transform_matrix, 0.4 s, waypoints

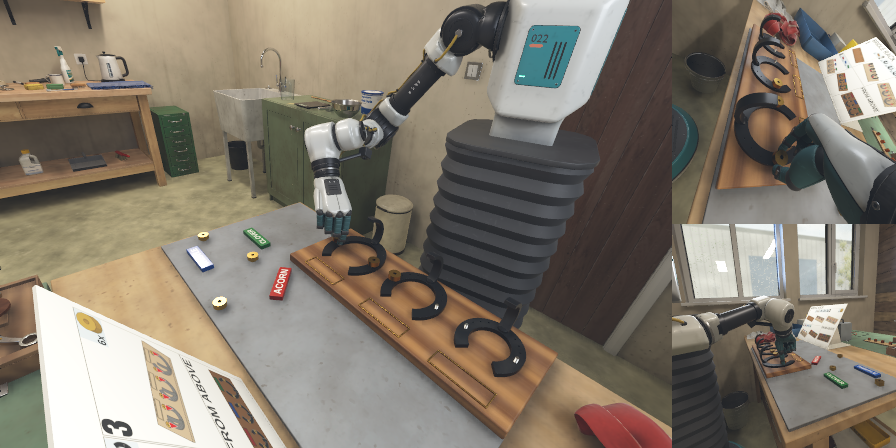R 373 -284 52, 0 0 -100, 64 77 0, 10, tips 14 28 124, 17 62 125, 7 45 70, -10 42 62, -21 40 56. Base. Camera 910 48 447, -73 -46 -50, -55 83 5
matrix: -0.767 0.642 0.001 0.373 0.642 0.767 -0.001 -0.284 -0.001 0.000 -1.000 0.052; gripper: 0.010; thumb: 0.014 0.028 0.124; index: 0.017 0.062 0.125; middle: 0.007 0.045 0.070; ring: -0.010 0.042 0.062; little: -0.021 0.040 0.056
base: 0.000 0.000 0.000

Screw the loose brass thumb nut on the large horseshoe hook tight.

matrix: -0.772 0.636 -0.002 0.373 0.636 0.772 0.003 -0.283 0.003 0.001 -1.000 0.052; gripper: 0.016; thumb: 0.014 0.024 0.124; index: 0.017 0.066 0.126; middle: 0.007 0.045 0.069; little: -0.021 0.040 0.057
